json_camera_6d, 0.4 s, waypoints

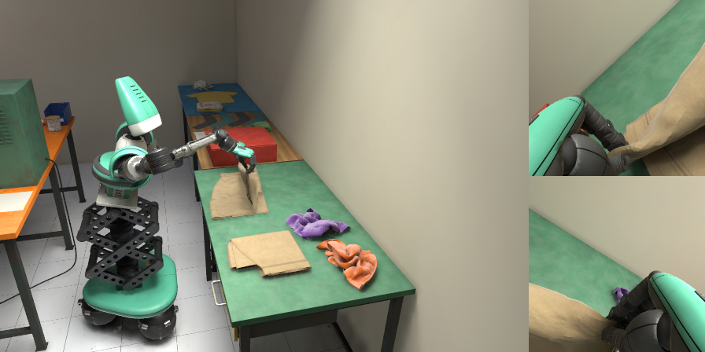R -70 -35 1968, 18 88 44, 98 -20 -2, 0, tips 17 37 125, 21 52 126, 3 48 126, -12 47 121, -27 49 109. L -129 -92 2404, 19 88 44, -98 21 1, 1, tips 15 -34 125, 21 -50 126, 6 -51 127, -12 -47 122, -27 -49 109. Base. Camera 1841, 1 -90 -43
{"right": {"position": [-0.070, -0.035, 1.968], "rotation": [-0.074, -0.436, 0.897, 0.980, -0.198, -0.015], "gripper": 0.000, "thumb": [0.017, 0.037, 0.125], "index": [0.021, 0.052, 0.126], "middle": [0.003, 0.048, 0.126], "ring": [-0.012, 0.047, 0.121], "little": [-0.027, 0.049, 0.109]}, "left": {"position": [-0.129, -0.092, 2.404], "rotation": [0.084, 0.432, -0.898, -0.978, 0.209, 0.009], "gripper": 0.001, "thumb": [0.015, -0.034, 0.125], "index": [0.021, -0.050, 0.126], "middle": [0.006, -0.051, 0.127], "ring": [-0.012, -0.047, 0.122], "little": [-0.027, -0.049, 0.109]}, "base": [0.000, 0.000, 0.000]}

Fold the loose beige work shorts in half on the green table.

{"right": {"position": [-0.061, -0.035, 1.968], "rotation": [-0.092, -0.436, 0.895, 0.979, -0.205, 0.001], "gripper": 0.000, "thumb": [0.021, 0.075, 0.105], "index": [0.019, 0.030, 0.116], "middle": [0.005, 0.037, 0.119], "ring": [-0.012, 0.046, 0.121], "little": [-0.027, 0.049, 0.109]}, "left": {"position": [-0.127, -0.091, 2.402], "rotation": [0.101, 0.432, -0.896, -0.976, 0.216, -0.006], "gripper": 0.000, "thumb": [0.020, -0.073, 0.106], "index": [0.018, -0.028, 0.115], "middle": [0.005, -0.038, 0.119], "ring": [-0.012, -0.047, 0.122], "little": [-0.027, -0.049, 0.109]}, "base": [0.000, 0.000, 0.000]}
